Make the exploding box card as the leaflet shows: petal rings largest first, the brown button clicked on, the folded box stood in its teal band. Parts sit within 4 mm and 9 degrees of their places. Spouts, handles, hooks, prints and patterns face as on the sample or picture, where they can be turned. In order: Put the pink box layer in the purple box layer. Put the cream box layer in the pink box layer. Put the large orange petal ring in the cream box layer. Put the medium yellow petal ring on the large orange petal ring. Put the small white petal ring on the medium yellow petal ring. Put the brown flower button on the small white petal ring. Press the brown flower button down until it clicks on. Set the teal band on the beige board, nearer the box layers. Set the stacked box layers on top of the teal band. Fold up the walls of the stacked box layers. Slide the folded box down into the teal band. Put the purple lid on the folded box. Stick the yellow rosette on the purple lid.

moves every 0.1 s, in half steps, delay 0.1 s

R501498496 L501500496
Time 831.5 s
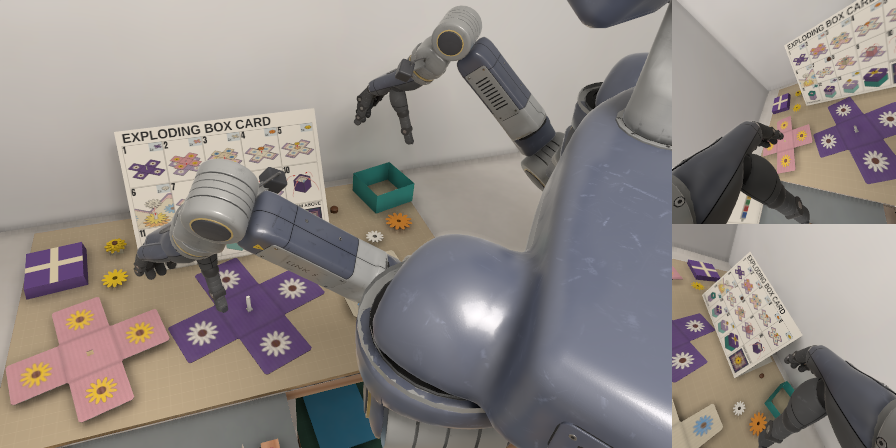C540 R525627475500600500423500564096t515488623i521606624m504606625r487607622l472604602e601628446 L452634377500600500576500436096t515512623i521394624m504394625r487393622l472396602e529629366

B500500495
B500500483
L501498498 B499501466
B498501451
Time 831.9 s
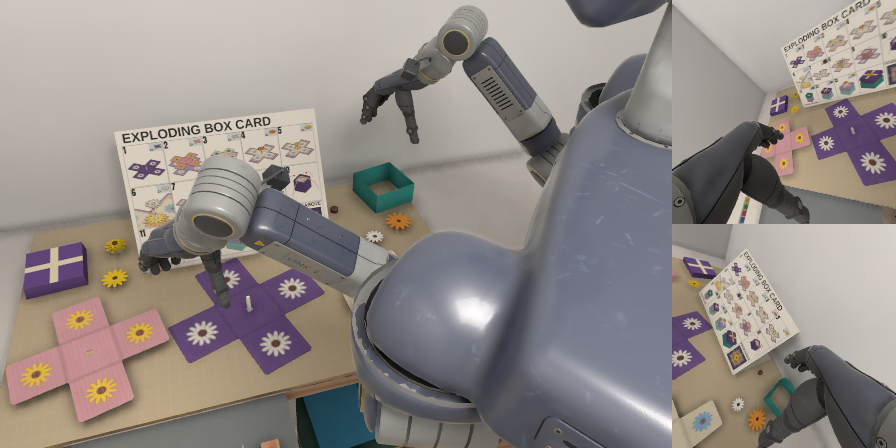C540 R530627476500600500426500567096t515488623i521606624m504606625r487607622l472604602e603628445 L453634381500600500574500433096t515512623i521394624m504394625r487393622l472396602e530629366

B498501440
B498501435
B498501434
B499501438
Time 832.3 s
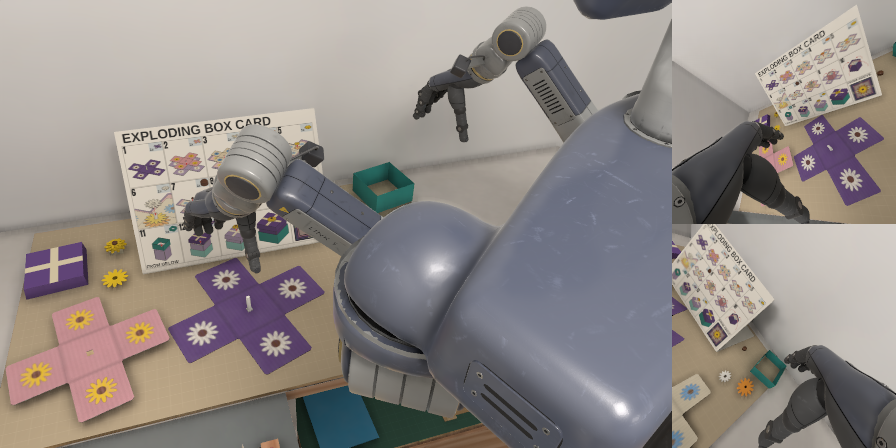C540 R558627479500600500439500579096t515488623i521606624m504606625r487607622l472604602e622628437 L465634400500600500561500421096t515512623i521394624m504394625r487393622l472396602e537629372

R497498497 L497500497 B499501447
B499500459
B499500475
hold
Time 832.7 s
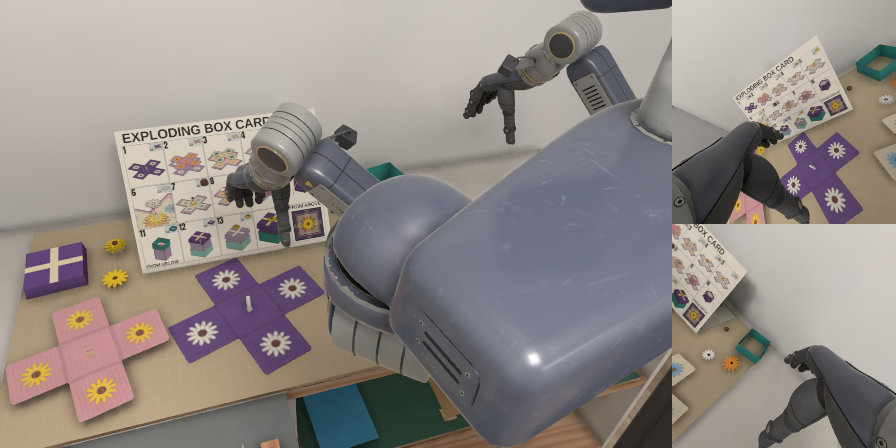C540 R579627479500600500452500588096t515488623i521606624m504606625r487607622l472604602e639628426 L476634415500600500548500412096t515512623i521394624m504394625r487393622l472396602e544629376

hold
hold
hold
hold
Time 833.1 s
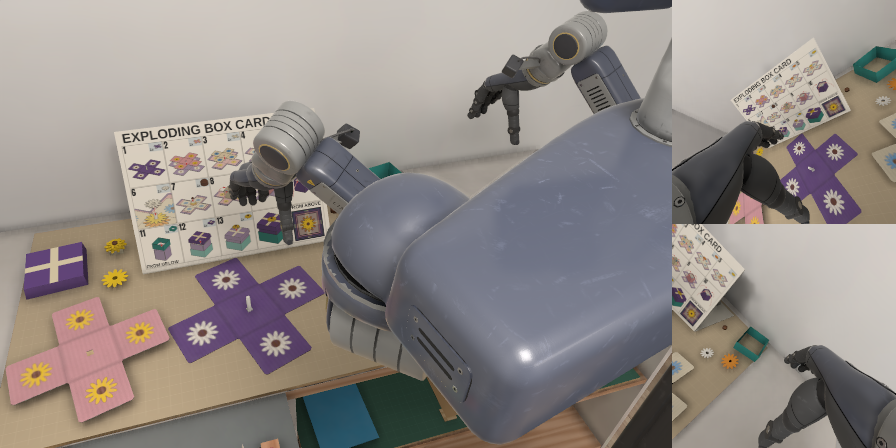C540 R580627479500600500452500588096t515488623i521606624m504606625r487607622l472604602e640628425 L476634415500600500548500412096t515512623i521394624m504394625r487393622l472396602e544629376

hold
hold
hold
hold
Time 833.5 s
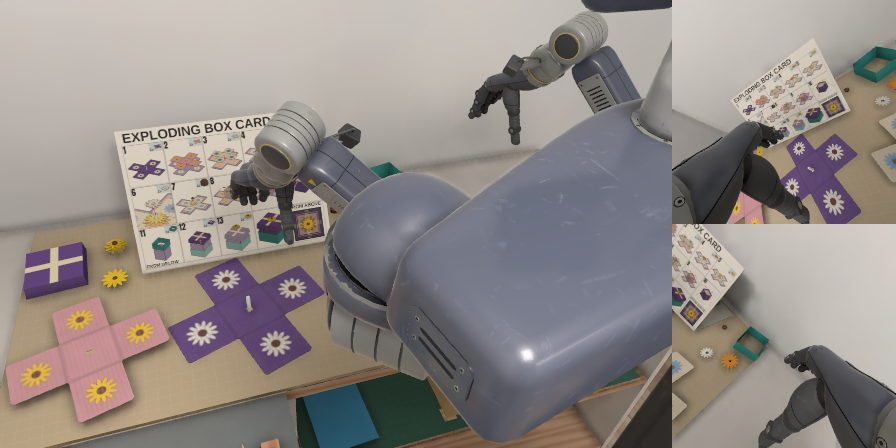C540 R580627479500600500452500588096t515488623i521606624m504606625r487607622l472604602e640628425 L477634415500600500548500412096t515512623i521394624m504394625r487393622l472396602e544629376

R499500496
R499508498e500508500 L499508498e500508500
R499520498e499522502 L499522498e500522500
R499532496e499534502 L501534496e500536500
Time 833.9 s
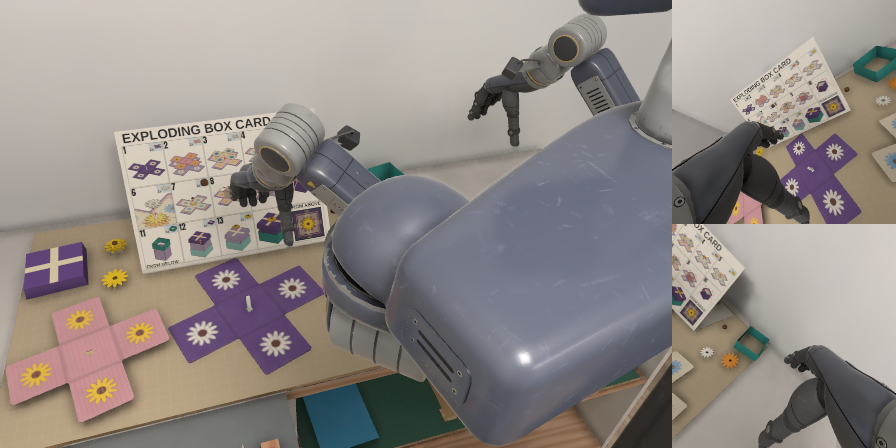C540 R580628479500600500452500588096t515488623i521606624m504606625r487607622l472604602e640629425 L476636415500600500548500412096t515512623i521394624m504394625r487393622l472396602e544630376

R499542496e499544498 L499544496e499544498
R499548498e499548496 L499550498e500548494
R499548498e499546496 L499548498e501546496
R499542496e500542500 L499542496e500542500
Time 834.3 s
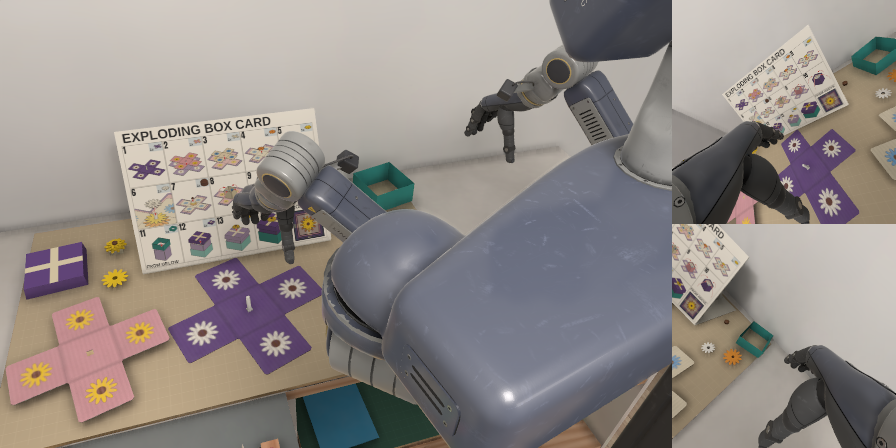C540 R580638479500600500452500588096t515488623i521606624m504606625r487607622l472604602e640638424 L477646415500600500548500412096t515512623i521394624m504394625r487393622l472396602e544639375

R499538496e501540502 L499538496e499540502
R499538496e499540502 L499538498e499540502
R499540498e498542501 L499542498e500542500
R499538498e498542501 L499540498e500542500
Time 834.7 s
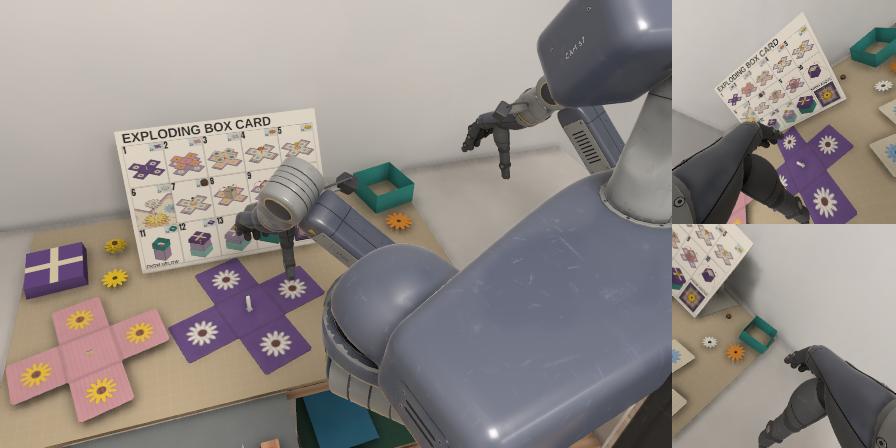C540 R580648479500600500452500588096t515488623i521606624m504606625r487607622l472604602e640648424 L476655415500600500548500412096t515512623i521394624m504394625r487393622l472396602e544649375

R499536496e499538502 L499536496e499538502
R499538496e501538502 L499538496e501540502
R499540496e500540500 L499542496e500542500
R499538498e499540502 L499540498e500540500
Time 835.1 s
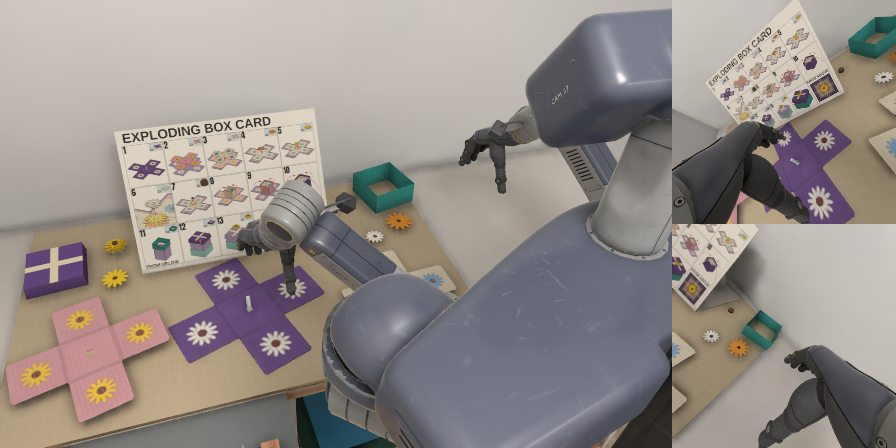C540 R580657479500600500452500588096t515488623i521606624m504606625r487607622l472604602e640657424 L476664415500600500548500412096t515512623i521394624m504394625r487393622l472396602e544657375

R499530498e500534506 L499530498e498534507
R499516498e500522508 L499518498e498522509
R499504496
hold
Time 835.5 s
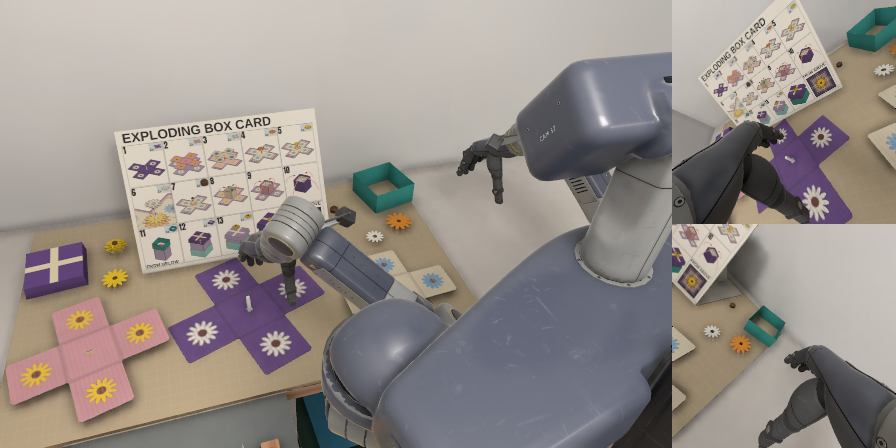C540 R580662479500600500452500588096t515488623i521606624m504606625r487607622l472604602e640664425 L477670415500600500548500412096t515512623i521394624m504394625r487393622l472396602e544665376

hold
hold
hold
hold
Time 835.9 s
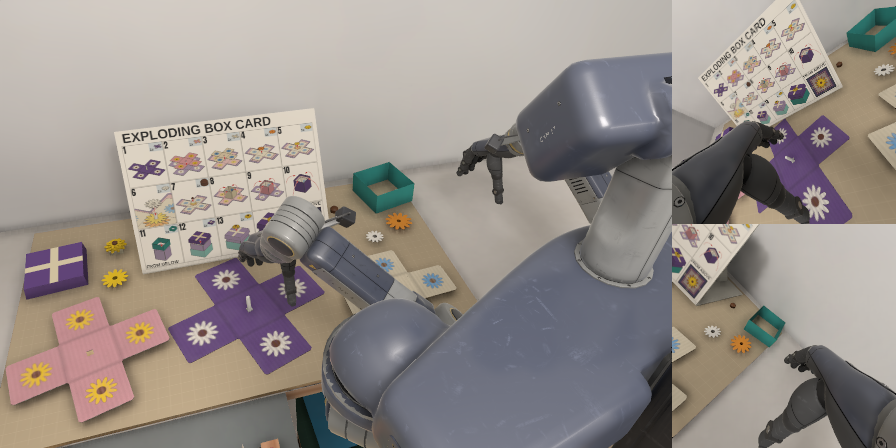C540 R580662479500600500452500588096t515488623i521606624m504606625r487607622l472604602e640664425 L476670415500600500548500412096t515512623i521394624m504394625r487393622l472396602e544665376

L496496499502500499500
L491486505504500501500e489502507
L487476512509498504500e482504509
L481468520514498505500e476504511
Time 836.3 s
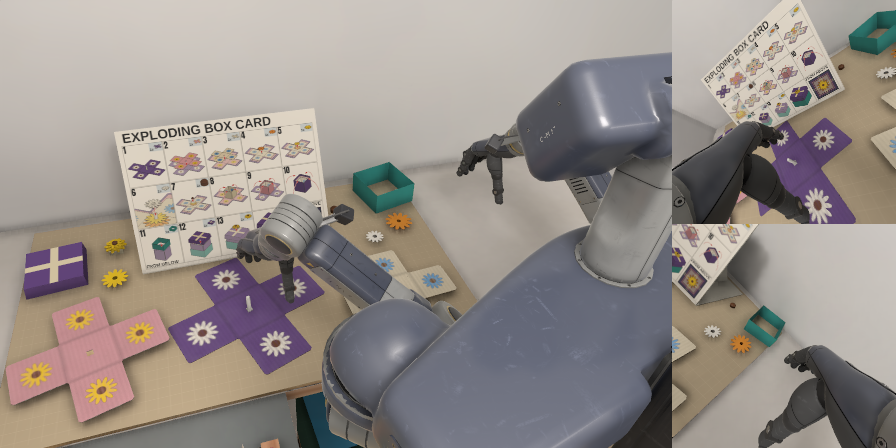C540 R580662479500600500452500588096t515488623i521606624m504606625r487607622l472604602e640664425 L476668416500600501548501412096t515512623i521394624m504394625r487393622l472396602e543665377

L476458525516498506500e467500515
L470448527519498507500e459500516
L466440528521498509500e449502518
L465434530524498510500e440500516
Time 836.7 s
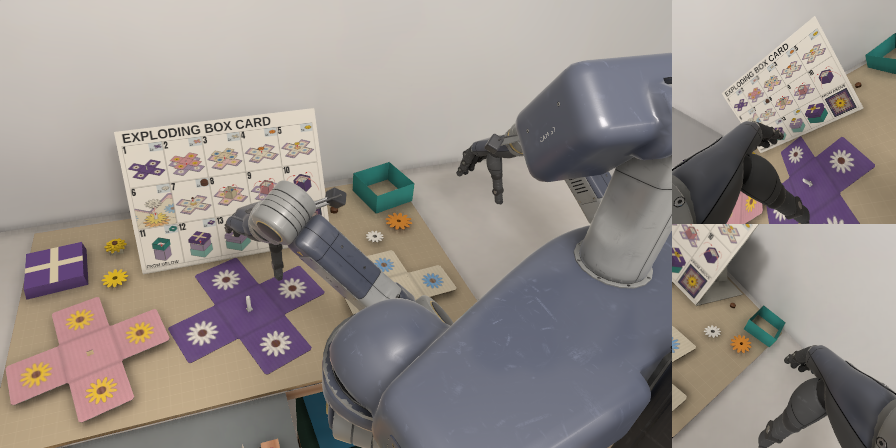C540 R580662479500600500452500588096t515488623i521606624m504606625r487607622l472604602e640664425 L469658423494599514549515414096t515512623i521394624m504394625r487393622l472396602e536665380

L463428531524500510500e434502516
L462424529524500512500e427502512
L465424524522502513500e421502507
L467426522520504513500e414502503
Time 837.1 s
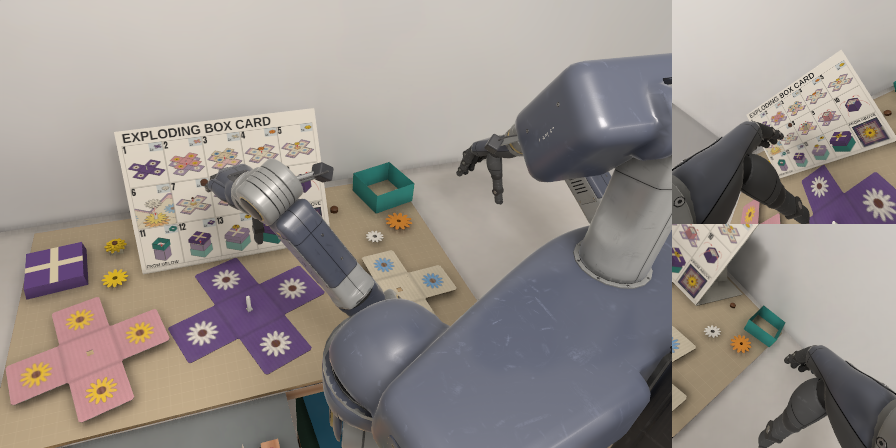C540 R580662479500600500452500588096t515488623i521606624m504606625r487607622l472604602e640664425 L462644430487595529548531418096t515512623i521394624m504394625r487393622l472396602e522665384

L470430521516504514500e410502496
L474440518512504513500e408502488
L475454515510506512500e405500479
L476468511505506509500e405502470
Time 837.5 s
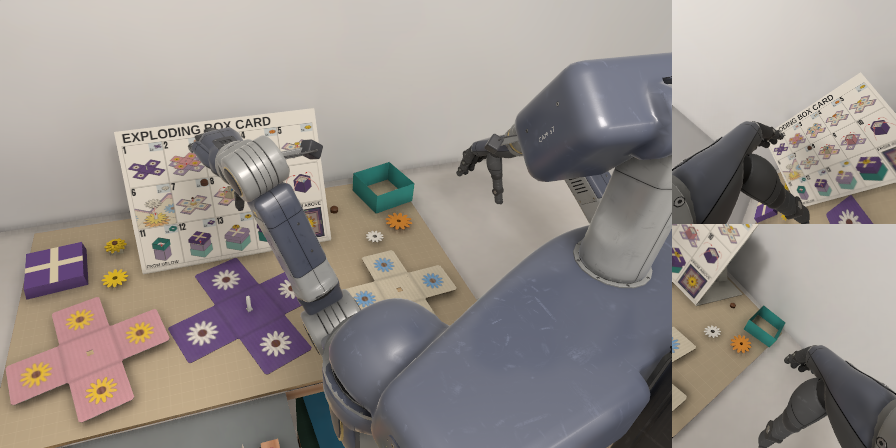C540 R580662479500600500452500588096t515488623i521606624m504606625r487607622l472604602e640664425 L455627436478589541540546421096t515512623i521394624m504394625r487393622l472396602e502665383

L477484508500506506500e407500463
L476500504495506505500e411500454
L475516501490504503500e415498447
L474532495487502497500e422498443
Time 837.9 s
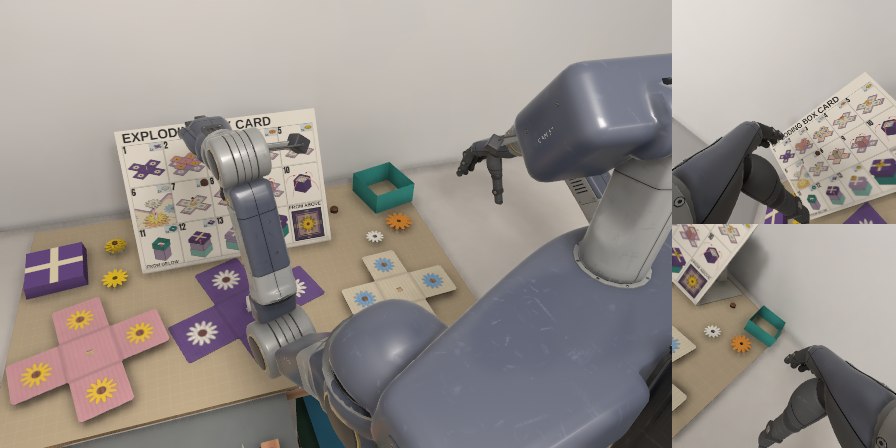C540 R580662479500600500452500588096t515488623i521606624m504606625r487607622l472604602e640664425 L450625438475588540534546418096t515512623i521394624m504394625r487393622l472396602e482665376

L470546490484500494500e429498437
L469554484483498492500e436496433
L468562476480496489500e442496433
L467568470480496487500e451496435
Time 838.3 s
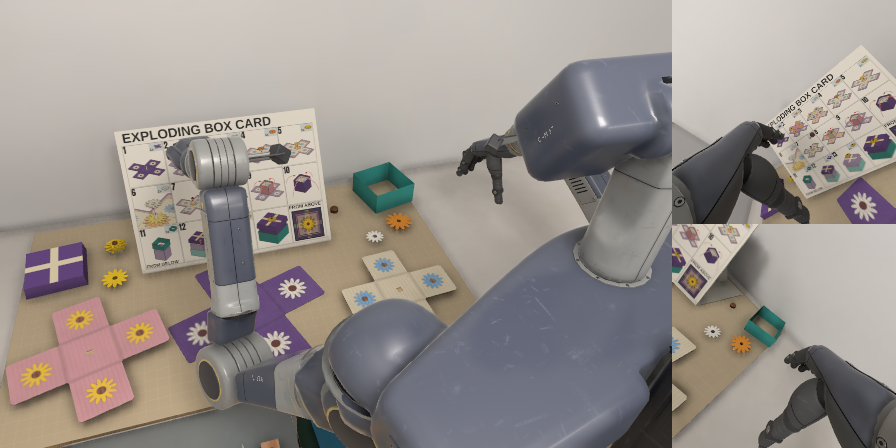C540 R580662479500600500452500588096t515488623i521606624m504606625r487607622l472604602e640664425 L443636436479594528537534413096t515512623i521394624m504394625r487393622l472396602e466664362

L468568467481494484500e459494435
L471566464481492484500e467494439
L475564461483492484500e472494443
L477558461484492486500e478496450
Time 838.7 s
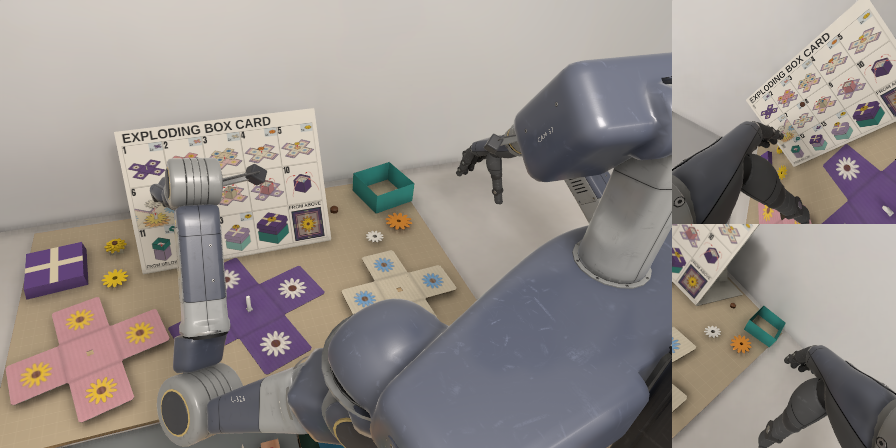C540 R580662479500600500452500588096t515488623i521606624m504606625r487607622l472604602e640664425 L437652428489599512544516412096t515512623i521394624m504394625r487393622l472396602e456663348

L480550464486492487500e484494457
L485542469489492489500e488496464
L490532472492494492500e492496471
L492522479494496493500e495498481
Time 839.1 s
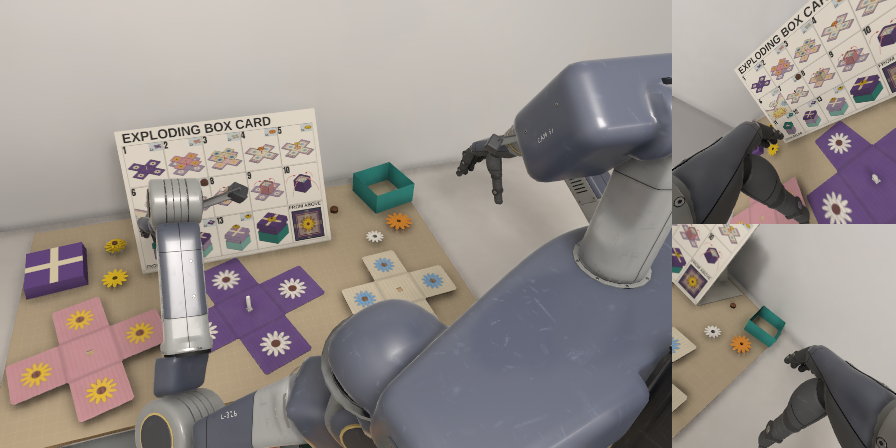C540 R580662479500600500452500588096t515488623i521606624m504606625r487607622l472604602e640664425 L433663421498600502551503414096t515512623i521394624m504394625r487393622l472396602e453662338

L497512488e497498490
L501504496499498498500
L501498498
hold
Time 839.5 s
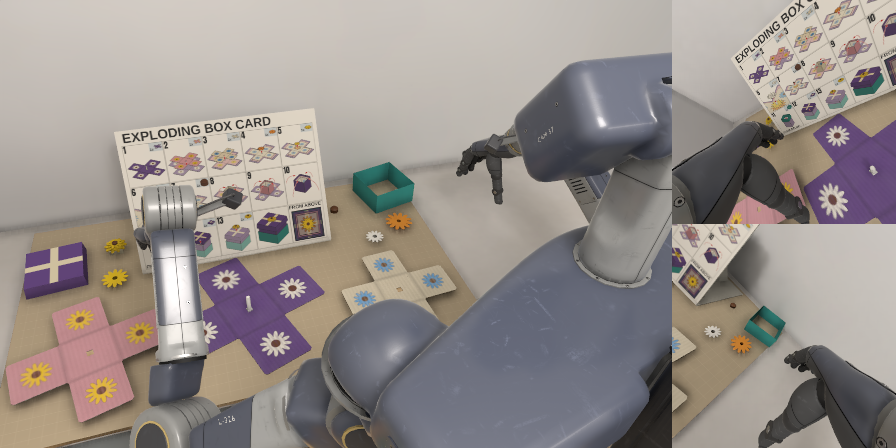C540 R580662479500600500452500588096t515488623i521606624m504606625r487607622l472604602e640664425 L433665419500600500552500415096t515512623i521394624m504394625r487393622l472396602e452662335

hold
hold
hold
hold
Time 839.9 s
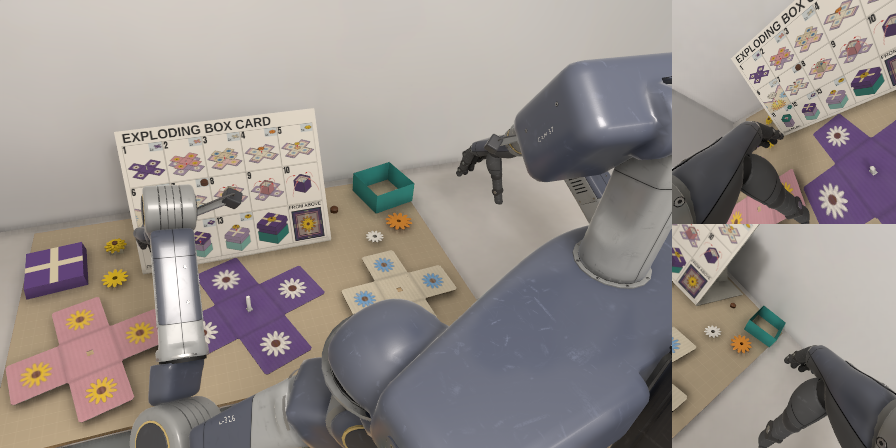C540 R580662479500600500452500588096t515488623i521606624m504606625r487607622l472604602e640664425 L432665419500600500552500415096t515512623i521394624m504394625r487393622l472396602e452662335

L501498498
hold
hold
L487502489
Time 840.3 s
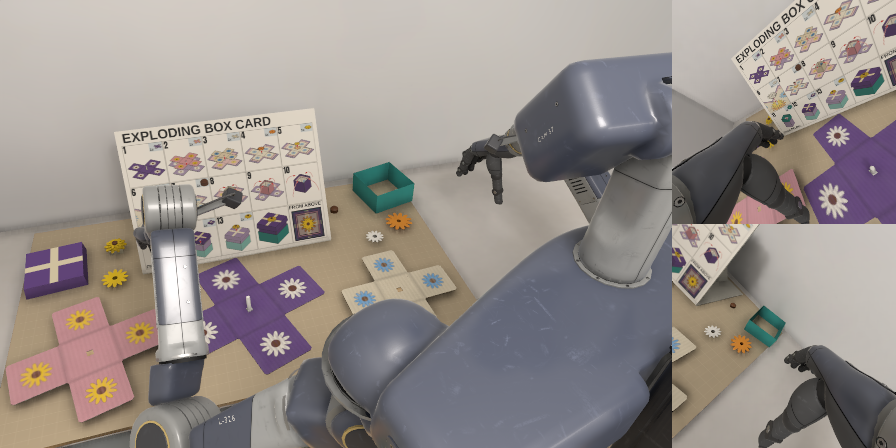C540 R580662479500600500452500588096t515488623i521606624m504606625r487607622l472604602e640664425 L432665418500600500552500415096t515512623i521394624m504394625r487393622l472396602e452662335

L469508479
L448514469
L431520461
L421522453
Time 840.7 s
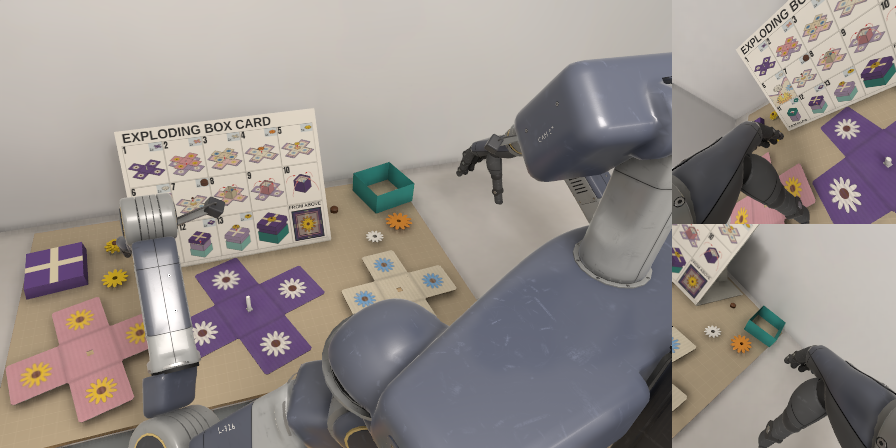C540 R580662479500600500452500588096t515488623i521606624m504606625r487607622l472604602e640664425 L424667414500600500552500415096t515512623i521394624m504394625r487393622l472396602e452663332

L418522452
L418524452e494494471
L418524450
L418522450
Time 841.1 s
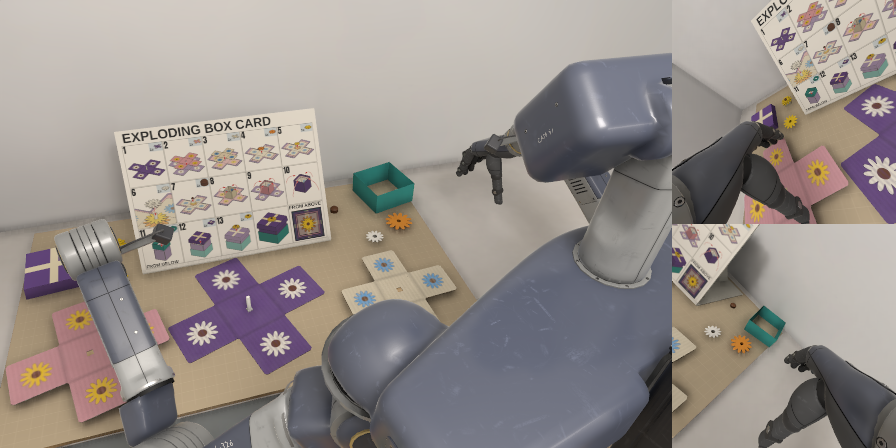C540 R580662479500600500452500588096t515488623i521606624m504606625r487607622l472604602e640664425 L406673404501600500552500415096t515512623i521394624m504394625r487393622l472396602e452663325

L418522452
L418524452
L419524454
L429526460
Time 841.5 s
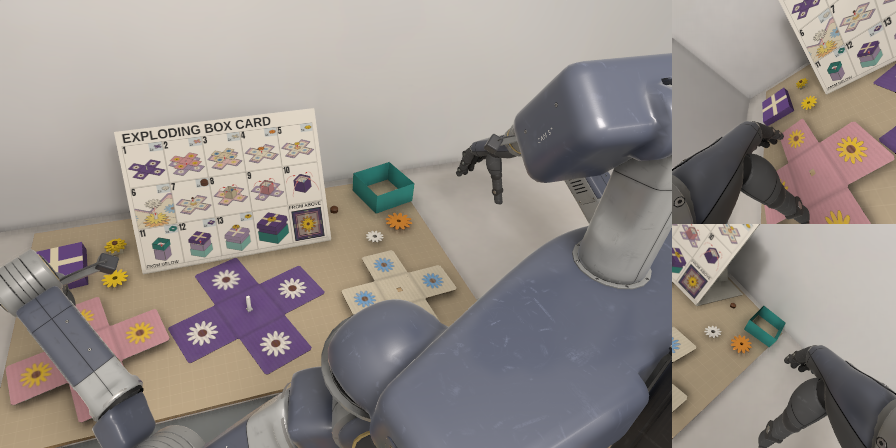C540 R580662479500600500452500588096t515488623i521606624m504606625r487607622l472604602e640664425 L387678393501600500552500415096t515512623i521394624m504394625r487393622l472396602e450660322

L443530466
L467532480
L489530491
L499522498e503504495
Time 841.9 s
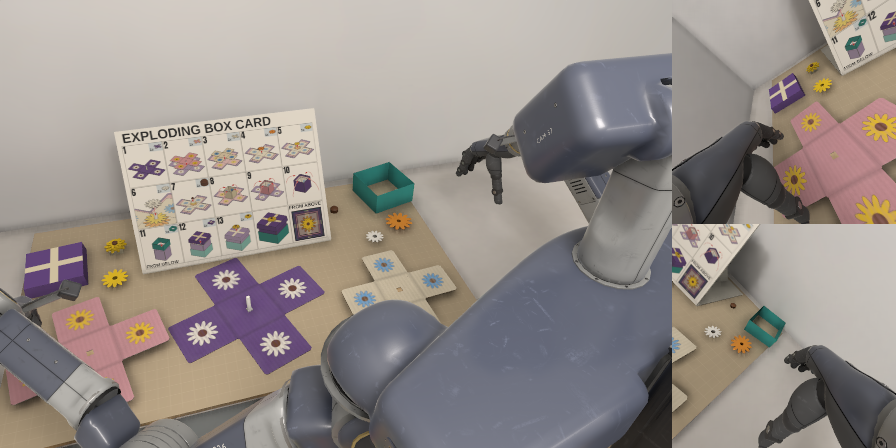C540 R580662479500600500452500588096t515488623i521606624m504606625r487607622l472604602e640664425 L377685388501600500552500415096t515512623i521394624m504394625r487393622l472396602e448657323

L502512499
hold
hold
hold
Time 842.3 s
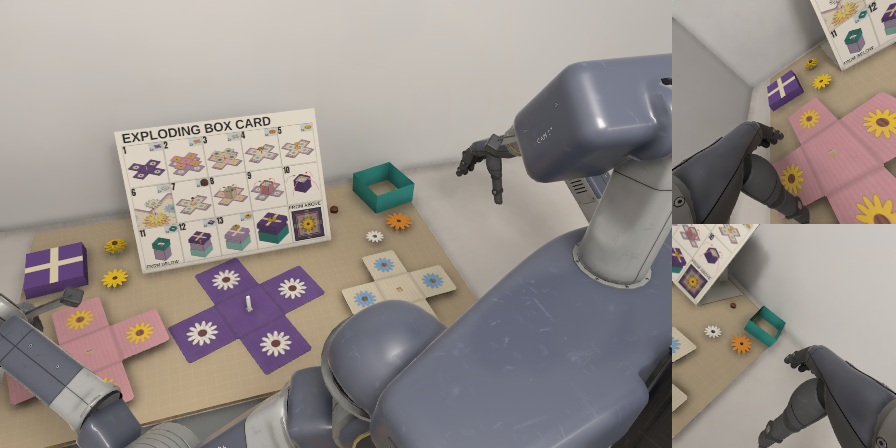C540 R580662479500600500452500588096t515488623i521606624m504606625r487607622l472604602e640664425 L376688388500600500552500415096t515512623i521394624m504394625r487393622l472396602e448658322

hold
hold
hold
L508508498
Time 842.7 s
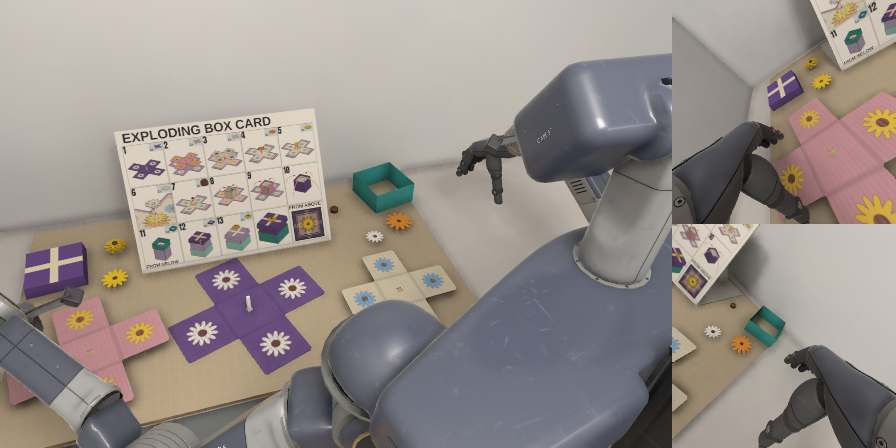C540 R580662479500600500452500588096t515488623i521606624m504606625r487607622l472604602e640664425 L376688388500600500552500415096t515512623i521394624m504394625r487393622l472396602e449658322

L512518499
L510526499
L504528499499500502500
L501530498
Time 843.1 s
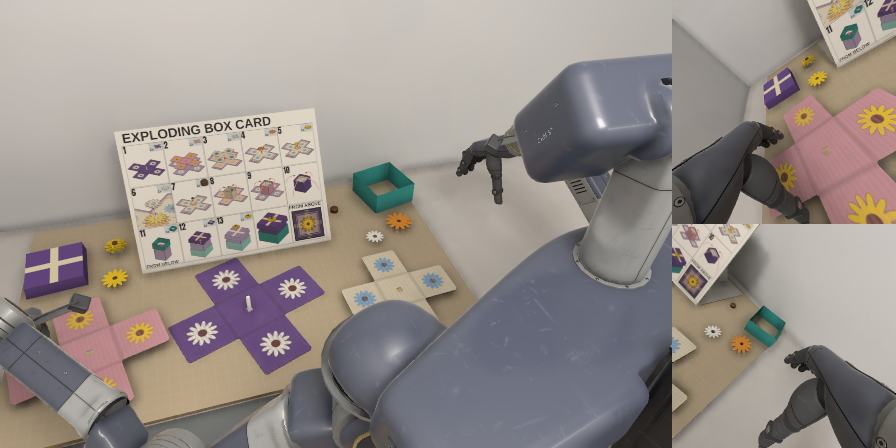C540 R580662479500600500452500588096t515488623i521606624m504606625r487607622l472604602e640664425 L378691388500600500552500415096t515512623i521394624m504394625r487393622l472396602e450661321

L502528499
L502524499
L502516499
L501508498
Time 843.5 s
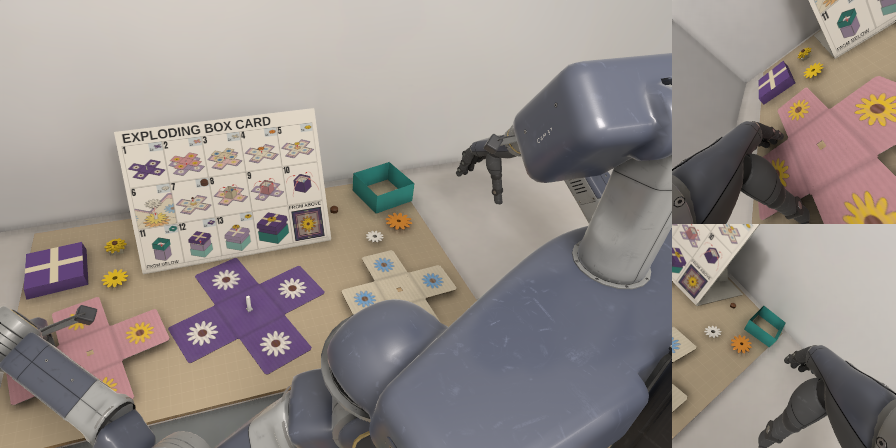C540 R580662479500600500452500588096t515488623i521606624m504606625r487607622l472604602e640664425 L378698388500600500552500415096t515512623i521394624m504394625r487393622l472396602e452663322

hold
hold
L502498499t500496501i500504501m500504500r500504500l500503502
Lt500489501i500512501m500512500r500512500l500509505
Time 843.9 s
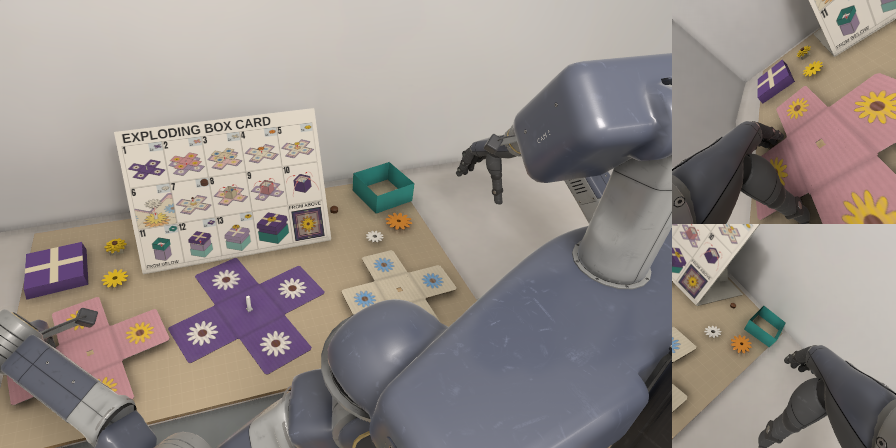C540 R580662479500600500452500588096t515488623i521606624m504606625r487607622l472604602e640664425 L378699388499600500552500415096t515512623i521394624m504394625r487393622l472396602e452664322

Lt500492501i500507501m500512500r500512500
Lt500494500i500504500m500505500r500505500l500503502
Lt500497501i500501500m500499500r500504500l501504502
Lt500492501i500503500m500499500r500501500
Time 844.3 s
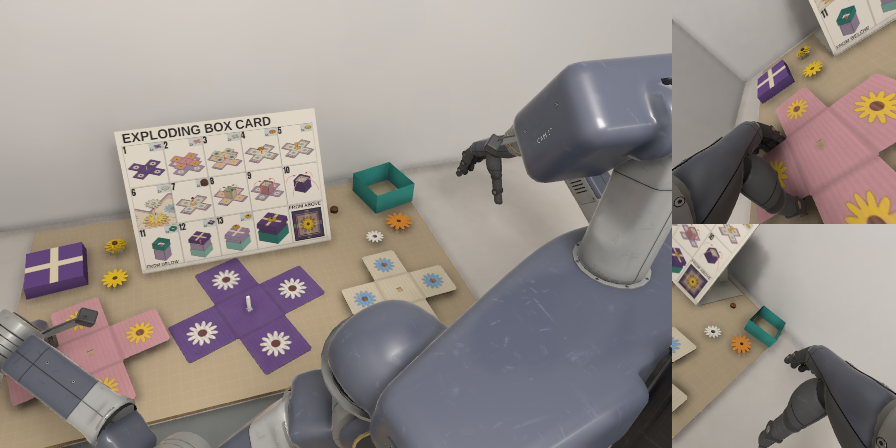C540 R580662479500600500452500588096t515488623i521606624m504606625r487607622l472604602e640664425 L378699388499600500552500415086t515505624i521403626m504404625r487404622l472404606e452664322

Lt500488502i500505501m500503500
Lt499486502i500506501r500502500
Lt499487501i500507501m500504500
hold
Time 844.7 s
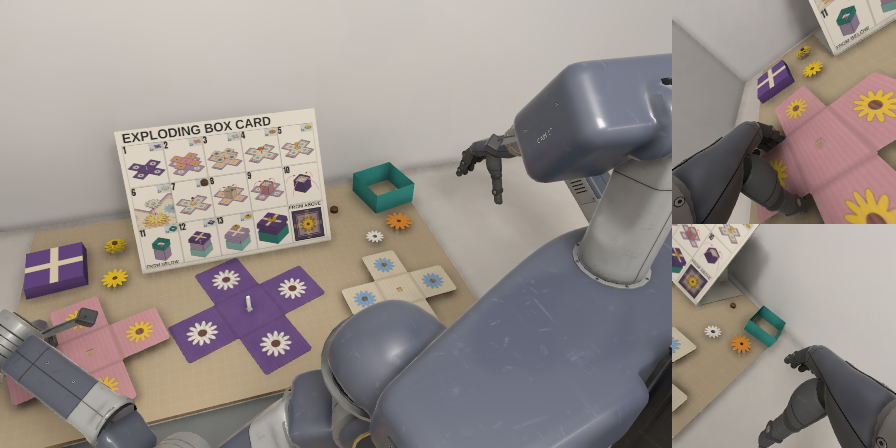C540 R580662479500600500452500588096t515488623i521606624m504606625r487607622l472604602e640664425 L378699388499600500552500415084t516503625i521403625m504403625r487404621l473407608e452664322

hold
hold
L502482499
L502462499
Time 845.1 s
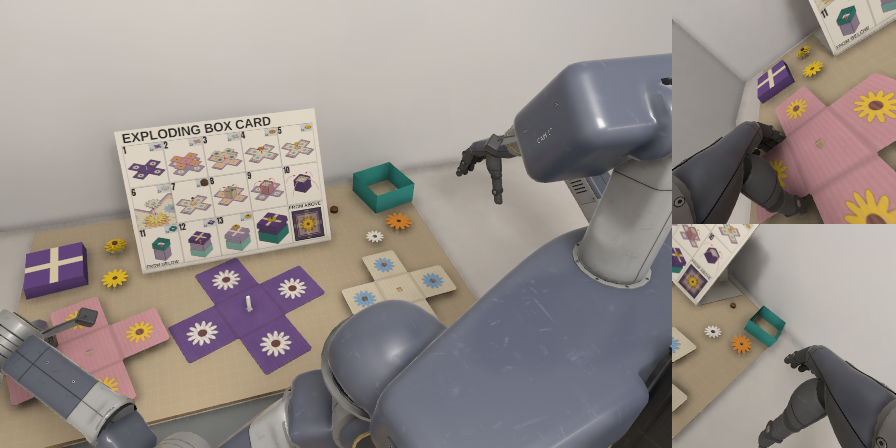C540 R580662479500600500452500588096t515488623i521606624m504606625r487607622l472604602e640664425 L378699388500600499552500415084t515503624i521404625m504404625r487404621l473407608e452664322

L504448499500502500500
L509444502500504500500
L525444514500514500500
L543444528500526500500
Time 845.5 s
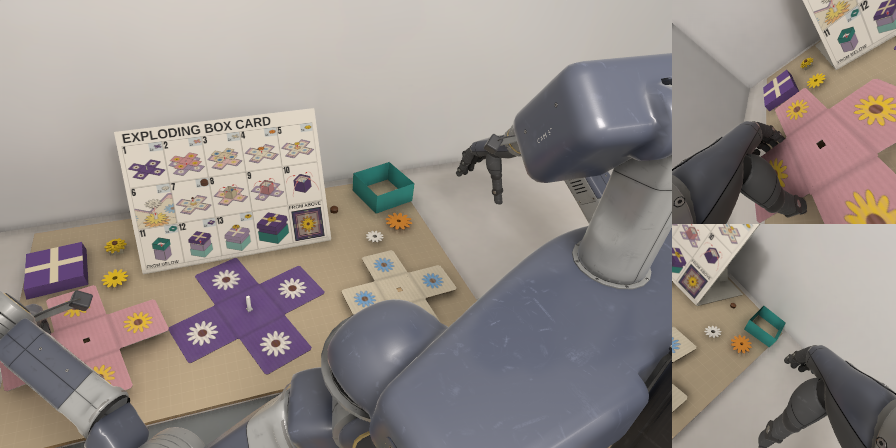C540 R580662479500600500452500588096t515488623i521606624m504606625r487607622l472604602e640664425 L379688388499600500550500413084t515503624i521404625m504404625r487404621l473407608e450661322

L555446535499532498500
L561446539499534498500e489480511
L561454541500536500500e491482513
L561466539500538500500e493486519
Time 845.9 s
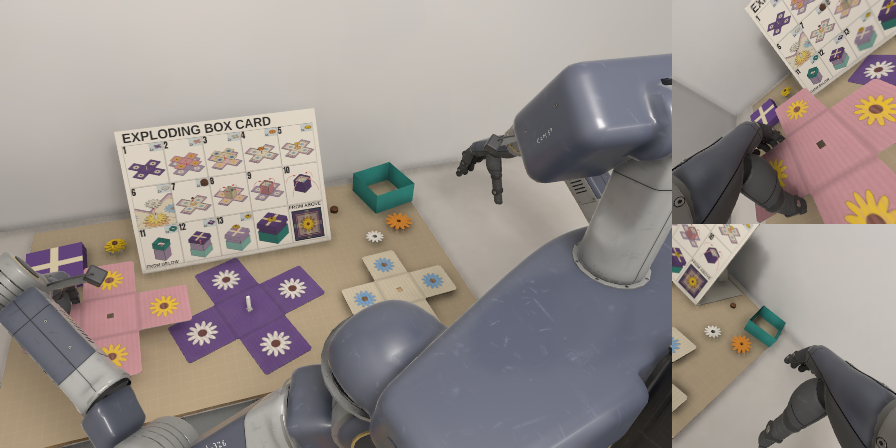C540 R580662479500600500452500588096t515488623i521606624m504606625r487607622l472604602e640664425 L391677396500600499528499404084t515503624i521404625m504404625r487404621l473407608e448657324

L561478539502538499500e496492522
L561488539501536498500
L561494539499536498500
L561498539500536500500
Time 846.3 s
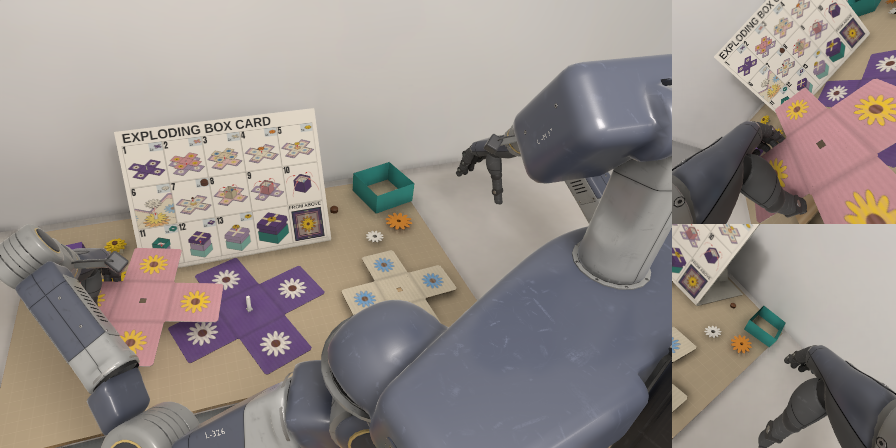C540 R580662479500600500452500588096t515488623i521606624m504606625r487607622l472604602e640664425 L402673404500600500503500400084t515503624i521404625m504404625r487404621l473407608e447655328

L563498539500536500500
L561498539500536500500
L561498539500536500500
L561500539500536500500
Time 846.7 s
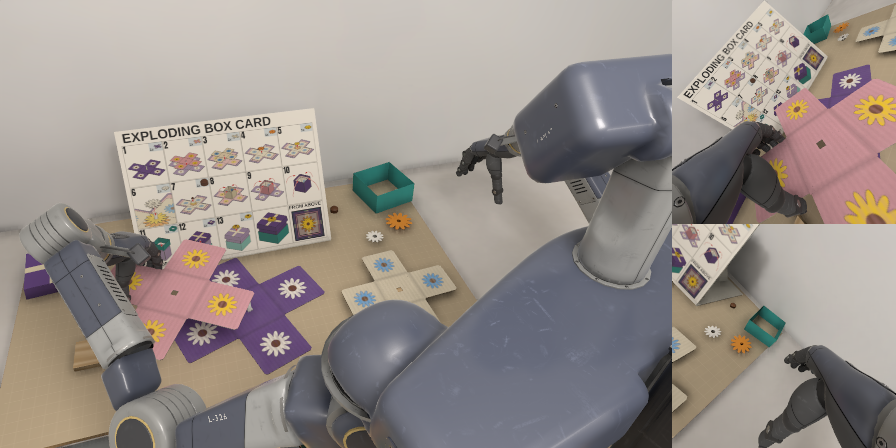C540 R580662479500600500452500588096t515488623i521606624m504606625r487607622l472604602e640664425 L416673413499600500475500403084t515503624i521404625m504404625r487404621l473407608e448655334

L561498539502536499500e501488533
L561498539501536498500
L560504537499536498500
L561510539500536500500
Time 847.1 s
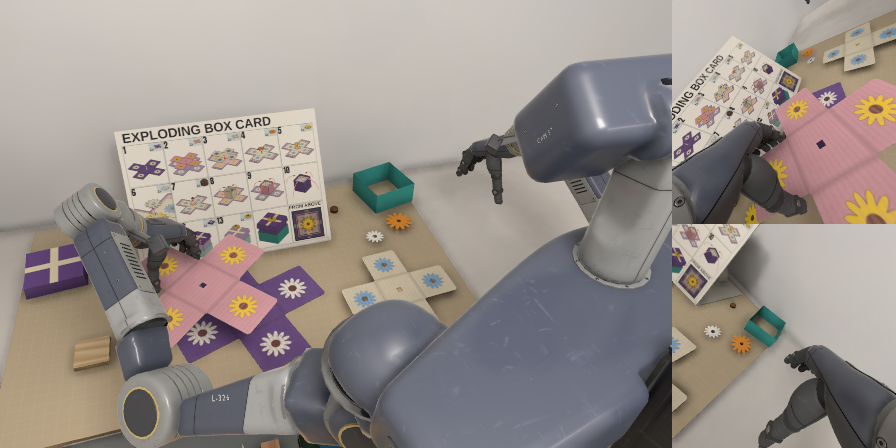C540 R580662479500600500452500588096t515488623i521606624m504606625r487607622l472604602e640664425 L429673422500600500450500414084t515503624i521404625m504404625r487404621l473407608e448653342

L561520539500534500500
L560530537500534500500
L558540536502534499500
L550546532502530499500
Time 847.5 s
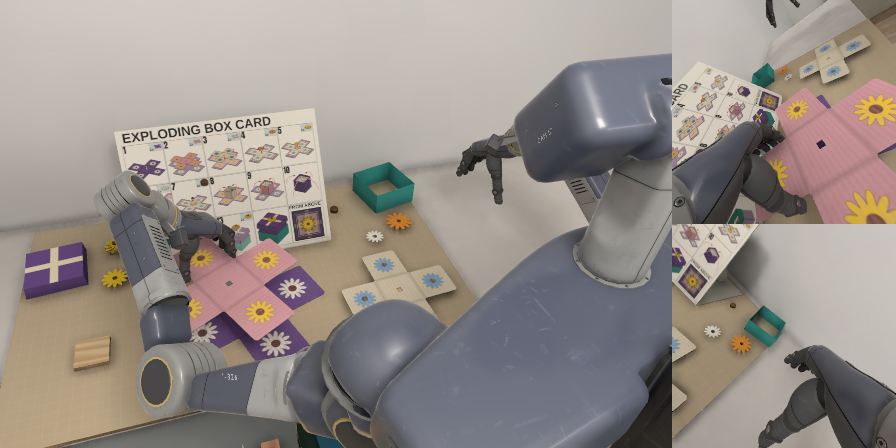C540 R580662479500600500452500588096t515488623i521606624m504606625r487607622l472604602e640664425 L443678432500600500426500433084t515503624i521404625m504404625r487404621l473407608e451652351

L534546520500520500500
L517540510500510500500
L507526502500504500500
L502512499
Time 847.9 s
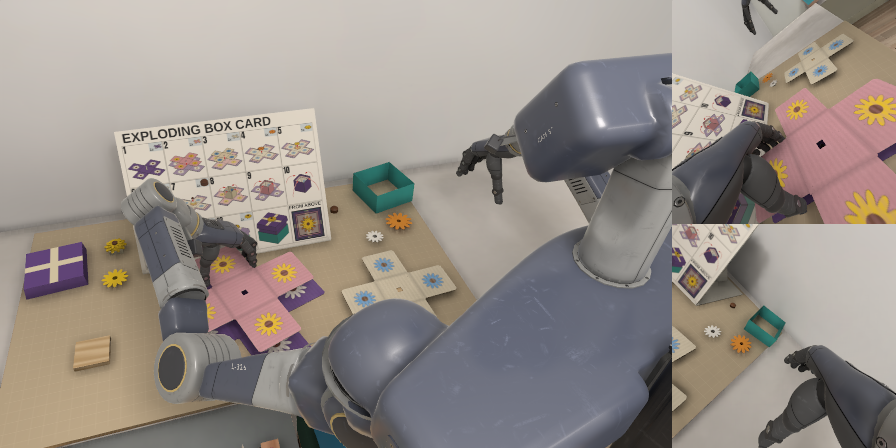C540 R580662479500600500452500588096t515488623i521606624m504606625r487607622l472604602e640664425 L450688436500600500418500443084t515503624i521404625m504404625r487404621l473407608e455654356

L501504498
hold
hold
Lr501504501
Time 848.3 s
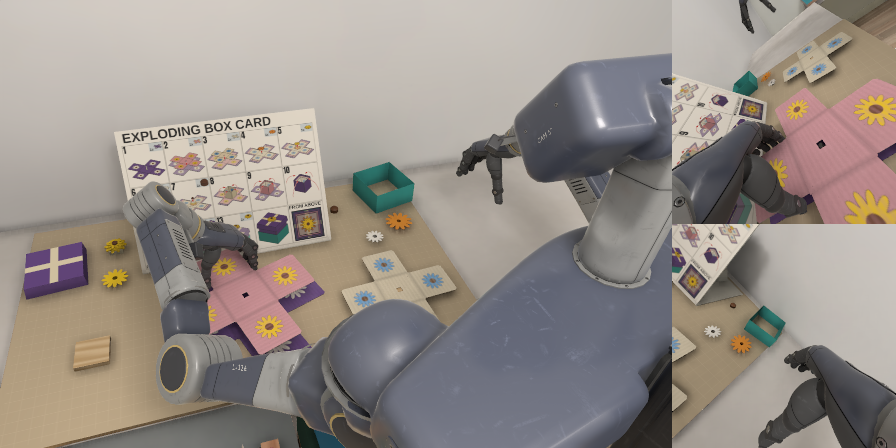C540 R580662479500600500452500588096t515488623i521606624m504606625r487607622l472604602e640664425 L450689436500600500418500443084t515503624i521404625m504404625r487404621l473407608e455655356

hold
hold
Lr500502500
hold
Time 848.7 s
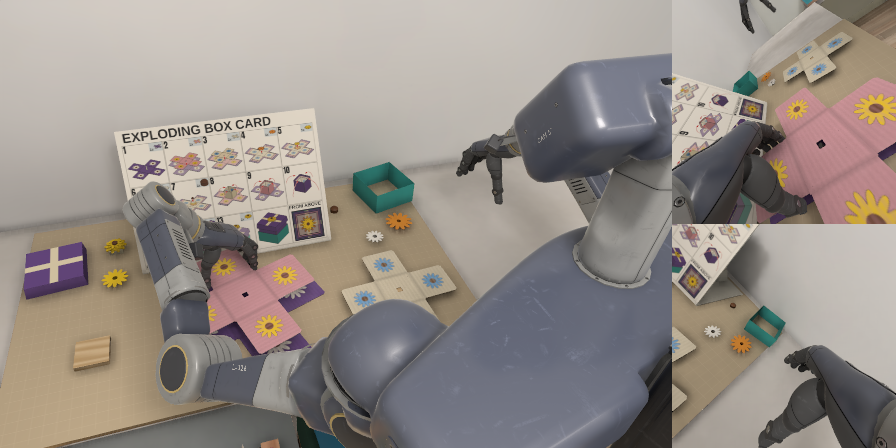C540 R580662479500600500452500588096t515488623i521606624m504606625r487607622l472604602e640664425 L450689436500600500418500443084t515503624i521404625m504404625r488404622l473407608e455655356

hold
hold
hold
L502506501
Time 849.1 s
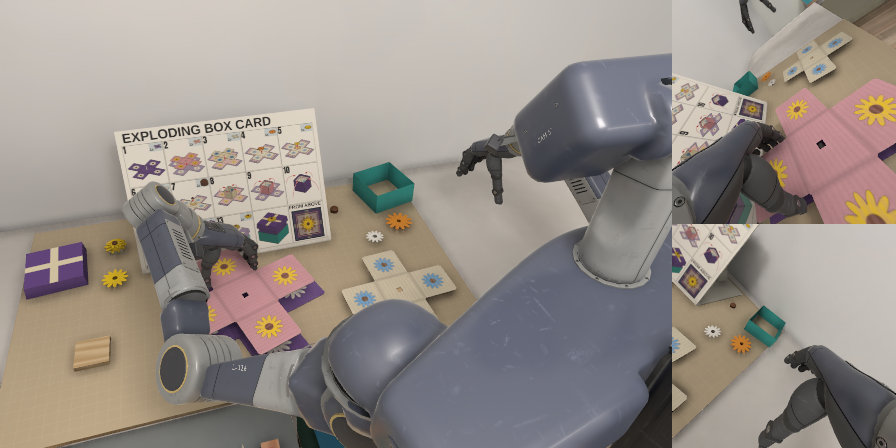C540 R580662479500600500452500588096t515488623i521606624m504606625r487607622l472604602e640664425 L450689436500600500418500443084t515503624i521404625m504404625r488404621l473407608e455655356

L506514507
L505520505
L502524501e502502499
L501526498
